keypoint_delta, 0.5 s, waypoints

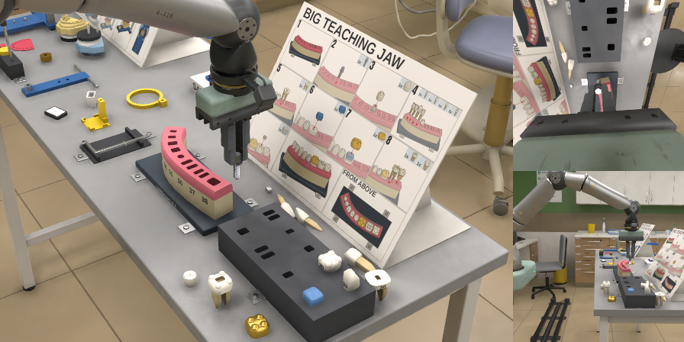R -35 665 1029, 0 100 1, -81 0 -59, 11. Camera 809, 0 56 83, 100 0 0

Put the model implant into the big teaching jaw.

R424507582485500497514500500
